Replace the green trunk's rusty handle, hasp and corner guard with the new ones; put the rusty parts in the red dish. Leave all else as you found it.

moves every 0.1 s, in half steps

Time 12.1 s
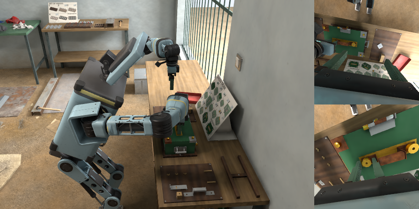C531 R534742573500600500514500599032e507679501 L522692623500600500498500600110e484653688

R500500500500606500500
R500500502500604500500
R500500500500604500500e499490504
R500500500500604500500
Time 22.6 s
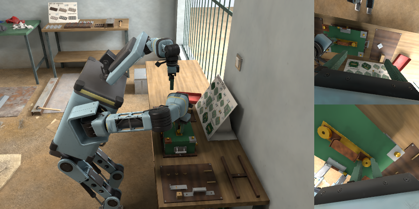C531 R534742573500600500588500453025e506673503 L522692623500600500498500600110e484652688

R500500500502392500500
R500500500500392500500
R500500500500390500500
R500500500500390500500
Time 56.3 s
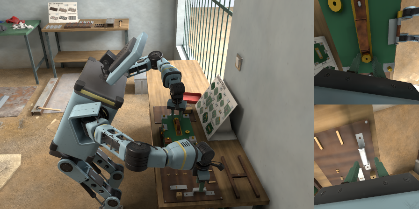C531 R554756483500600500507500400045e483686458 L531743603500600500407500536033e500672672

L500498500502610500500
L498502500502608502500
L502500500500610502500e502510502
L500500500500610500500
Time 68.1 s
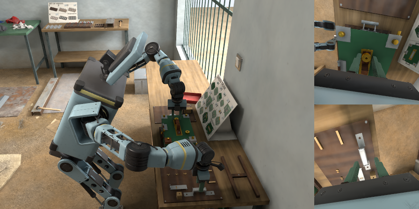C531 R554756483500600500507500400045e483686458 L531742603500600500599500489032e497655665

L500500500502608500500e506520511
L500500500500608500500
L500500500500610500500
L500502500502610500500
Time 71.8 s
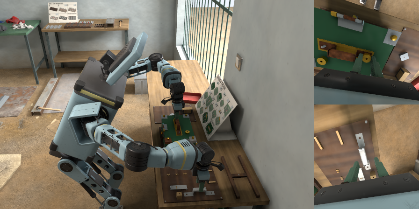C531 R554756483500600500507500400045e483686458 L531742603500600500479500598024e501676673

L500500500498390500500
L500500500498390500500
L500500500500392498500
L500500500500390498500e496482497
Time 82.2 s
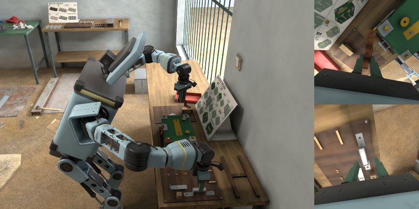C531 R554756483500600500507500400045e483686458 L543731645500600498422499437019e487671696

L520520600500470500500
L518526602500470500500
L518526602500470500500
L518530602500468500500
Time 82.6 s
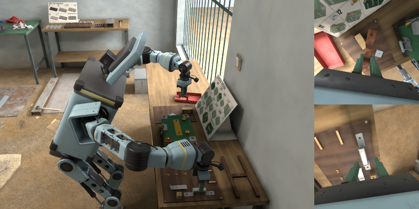C531 R554756483500600500507500400045e483686458 L548737667500600497439498421019e481676704

L518532600500468500500e485516518
L519534598502470500500e488514514
L519534598502472500500e493516509
L517538598502472500500
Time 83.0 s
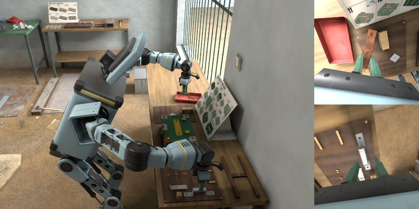C531 R554756483500600500507500400045e483686458 L552745689500600498459498409019e478680708

L517542596502470500500
L517542594504472499500
L516540590504474499500
L513532573504478499500
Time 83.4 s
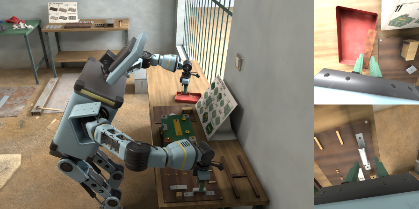C531 R554756483500600500507500400045e483686458 L556754709500600499479499402019e480686707

L508524552504484499500
L504512525
L503502507500498500500
hold
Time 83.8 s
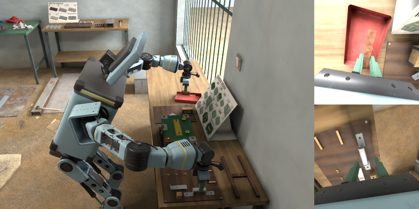C531 R554756483500600500507500400045e483686458 L557756714500600500484500401019e481688706

hold
hold
hold
L507524495
L514546490500502500500
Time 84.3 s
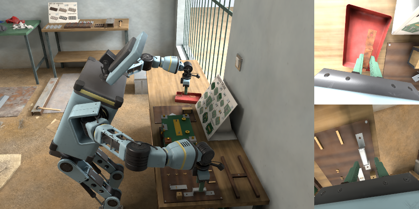C531 R554756483500600500507500400045e483686458 L558760713500600500484500401019e482689705

L511552492
L507540497500500498513
L500522502
hold
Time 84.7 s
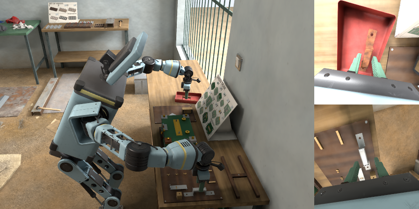C531 R554756483500600500507500400045e483686458 L559767712501600500484500401032e484694702

L500500500
hold
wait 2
R503516507 L500472500
R504530513500500498500 L497444495
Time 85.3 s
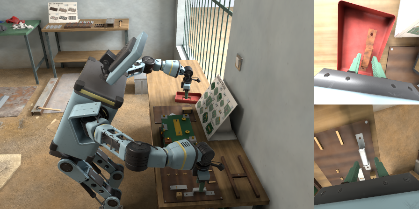C531 R554757483500600500507500400045e483686458 L559765712501600500483500401032e484693703

R504534511 L482434471e476452525
R501528506 L464438444e462452534
R500524502 L451448425500500502500e454460535
R500522502 L447460415
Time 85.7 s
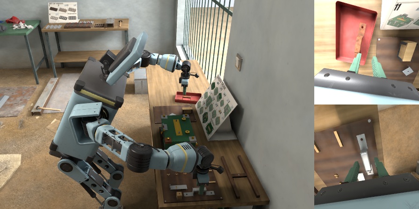C531 R555764485500600500507500400045e484689459 L552751702501600501483501401032e476683709

R500514500 L445468410
R500504500500500500460 L445468410
R500500500500500500460 L443468410
R500500500500500500460 L443468410498500502500
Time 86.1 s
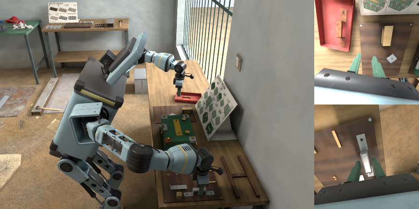C531 R555766485500600500507500400028e485690460 L540744683501600501483501401032e470679714

R500500500500500500473 L445466410
L445466410e499476496
L446468408
L447468413
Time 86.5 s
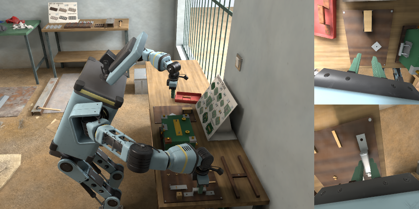C531 R555766485500600500507500400019e485690460 L528737664500600501483501401032e469675713

L456474430
L470482449
L484492473
L495496491
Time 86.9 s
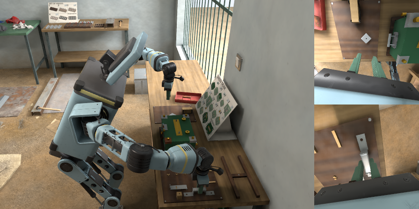C531 R555766485500600500507500400019e485690460 L520733652500600501483501401032e471672711

hold
hold
R500472502
R499442508500496500500
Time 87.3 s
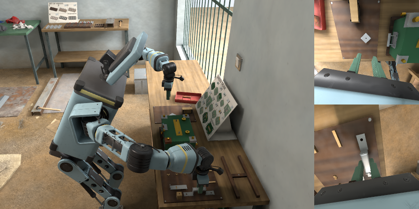C531 R554764485500600500507500400019e484689459 L520732652500600501483501401032e471672711

R490428537500486500500
R479432566498476500500
R475436583498468498500e505462509
R472440589500464500500
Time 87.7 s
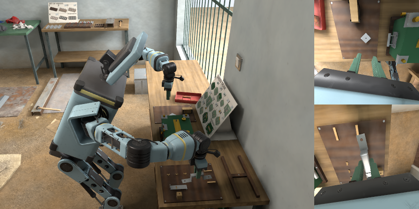C531 R551749497502600499523499403019e484682460 L520732652500600501483500401032e471672711

R469444592500464502500
R471448595500462502500
R471450595502460502500
R468456596502458502500
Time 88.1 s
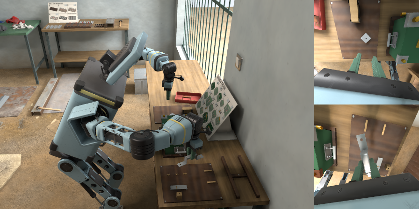C531 R544737518501600499550499414019e488676465 L520732652500600501483501401032e471672711

R466460600504456503500e528476543
R466466602503454505500e529472549
R466472602503452505500
R465476604504450503500 L500500500
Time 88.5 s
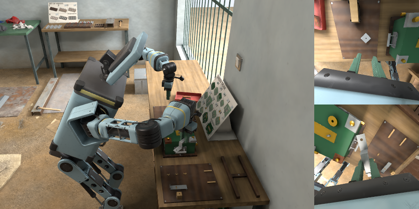C531 R537729540499600501577501436019e494671476 L520732652500600501483501401032e471672711

R465488606506450503500
R467492606506452503500
R467500604504452501500
R469506604502452498500e528498579
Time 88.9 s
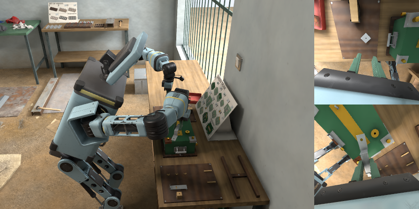C531 R529728563497600502595504469019e502671490 L520732652500600501483501401032e471672711

R469514604501452496500e525496587
R472514601499456494500
R477514579499464496500
R485510556500474498500
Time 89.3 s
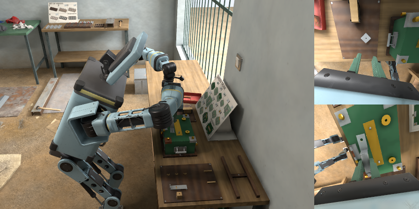C531 R523731584499600500600501501019e506671508 L520732652500600501483501401032e471672711

R491504529500486498500
R496502510
hold
hold
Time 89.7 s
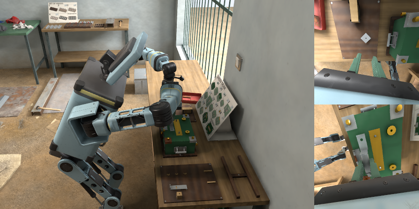C531 R522732588500600500600500508019e507672512 L520732652500600501483501401032e471672711

hold
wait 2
R526504500
R550510502
R552516502
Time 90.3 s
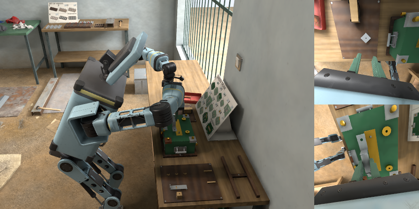C531 R528733588499600500600501507019e507673513 L520732652500600501483501401032e471672711

R540516502
R522508501
hold
hold
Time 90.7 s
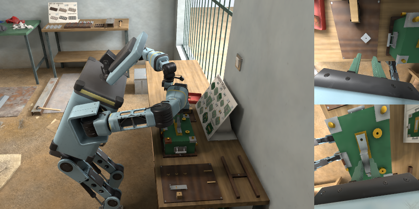C531 R533735588500600500600500507019e508675515 L520732652500600501483501401032e471672711

hold
R500500500
R498504500
R498508500
R500510500
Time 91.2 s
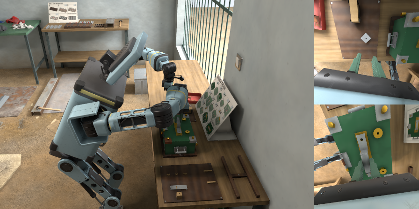C531 R533736588500600500600500508019e508676515 L520732652500600501483501401032e471672711

R500510502
R500510502
R500510500
R500510500
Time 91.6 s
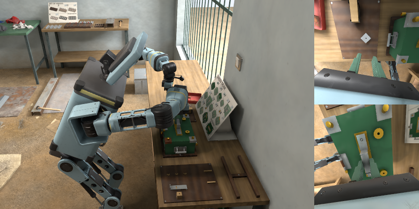C531 R533738588500600500600500507019e508677515 L520732652500600501483501401032e471672711

R500508500
R500504500
hold
hold
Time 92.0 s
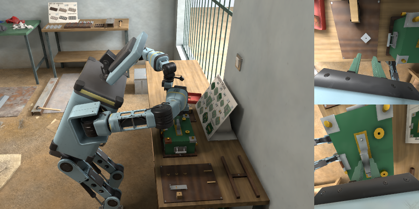C531 R533739588500600500600500507019e508677515 L520732652500600501483501401032e471672711

R500502500500500500515
hold
hold
hold
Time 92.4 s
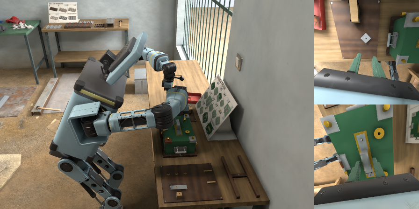C531 R533739588500600500600500507034e508677516 L520732652500600501483501401032e471672711

R500486498500496502500
R501464496500490502500
R506454489500472500506
R510464477500442502500
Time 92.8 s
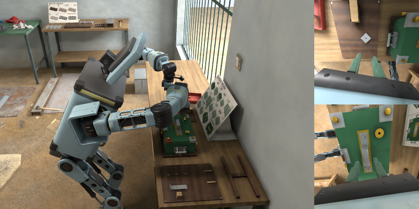C531 R534732586499600500597501524040e508675515 L520732652500600501483500401032e471672711

R513478470500422502500
R517488470502418502500e499498482
R519494473502416502500
R520498475502416502500
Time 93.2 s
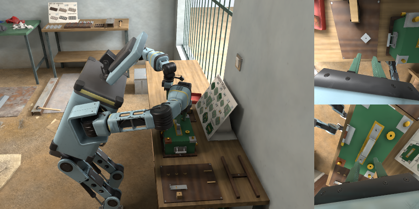C531 R537730580498600499565502576040e507675510 L520732652500600501483500401032e471672711

R522506475502416500500
R522510477504416501500
R521516481504416501500
R521518483502416498500
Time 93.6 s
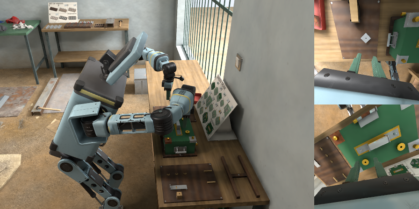C531 R542732575498600500507500600040e508679507 L520732652500600501483501401032e471672711

R519520485503416496500
R516518486502418498500
R514518490500426498500
R511514494500444498500
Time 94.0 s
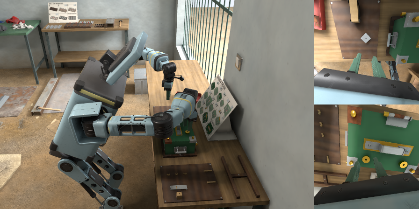C531 R546736573499600500451500587040e508683506 L520732652500600501483501401032e471672711

R507510495500466498500
R502504498500486500500
R500500500500496500500
hold
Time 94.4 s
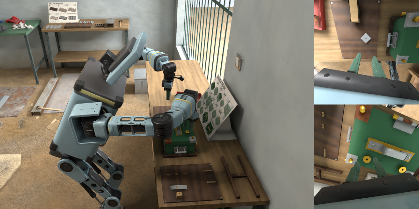C531 R546737572500600500442500582040e508684505 L520732652500600501483501401032e471672711

hold
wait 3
R500516500e500500500
R500532502
R500534502
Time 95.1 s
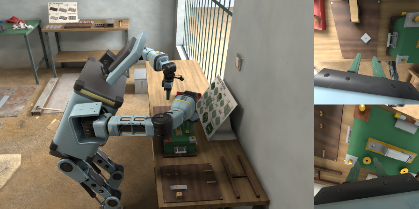C531 R546740573500600500442500582040e508684506 L520732652500600501483501401032e471672711

R500526500
R500514500
hold
hold
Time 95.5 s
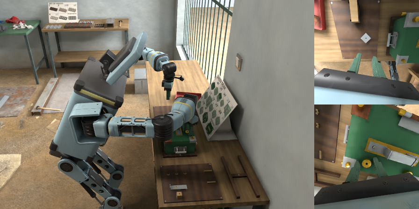C531 R546744573500600500442500582040e508686506 L520732652500600501483501401032e471672711

R500500500500500500480
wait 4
R500498500500500500494
hold
hold
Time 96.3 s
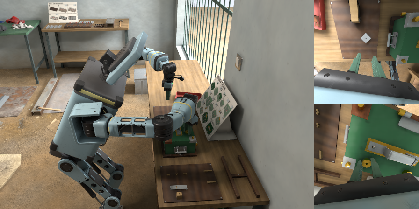C531 R546743573500600500442500582025e508686506 L520732652500600501483501401032e471672711

R500500500
R500496500
R500476500
R496452499
R472440498500492502500
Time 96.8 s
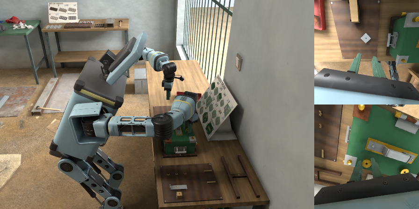C531 R546738573500600500442500582025e508684505 L520732652500600501483500401032e471672711

R450446498500486502500
R443472499500482500500
R451498500500482500500
R473506502
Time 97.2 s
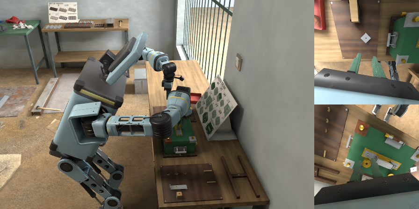C531 R535732572500600500433500574025e507680501 L520732652500600501483500401032e471672711

hold
R500502500500500500500
hold
R500500500
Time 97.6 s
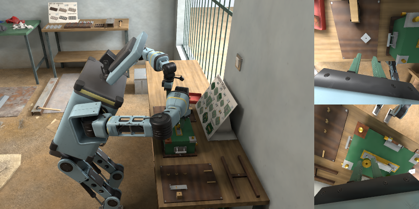C531 R534732573500600500432500573025e507681500 L520732652500600501483501401032e471672711

hold
hold
R500516500
R500532500
R498536500
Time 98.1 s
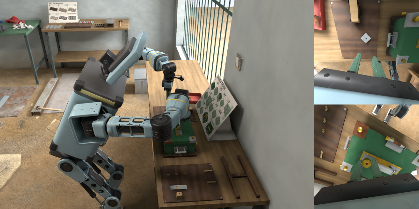C531 R534737573500600500432500573025e507682500 L520732652500600501483501401032e471672711

R500526500
R500514500
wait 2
R500500500
R500504500
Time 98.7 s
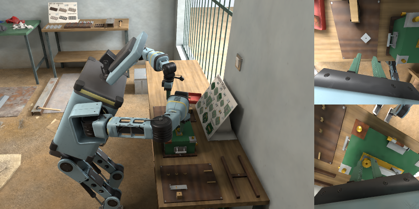C531 R534739573500600500432500573025e507684500 L520732652500600501483501401032e471672711

R500508500
R500508500
R500506500
R500508500
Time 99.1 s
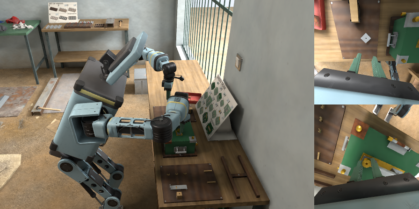C531 R534741573500600500432500573025e507685500 L520732652500600501483500401032e471672711

R500508500
R500506500
hold
R500500500
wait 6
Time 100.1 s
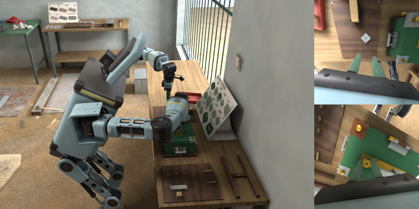C531 R534742573500600500432500573025e507686501 L520732652500600501483501401032e471672711

R500502500500508500500
R500502500500546500500
R500502500500588500500
R500502500500606500500
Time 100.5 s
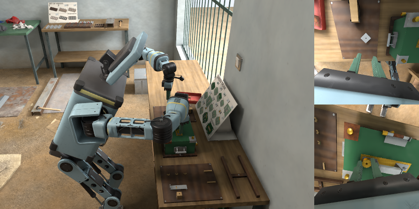C531 R534742573500600500461500592025e507686500 L520732652500600501483501401032e471672711

R500502500498610500500
R500502500498610500500e500490502
R500502500500610500500
R500502500500612500500
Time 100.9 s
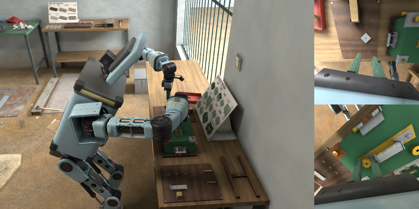C531 R534742573500600500541500591025e507685500 L520733652500600501483500401032e471672711

R500502500498612500500
R500502500498610500500
R500502500500610500500e500490502
R500502500500610502500
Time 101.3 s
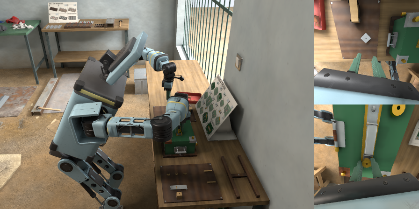C531 R534742573501600500595500531025e507683501 L520732652500600501483501401032e471672711

R500502500500610502500
R500502500500610500500
R500502500498610500500
R500502500498612500500e498488500
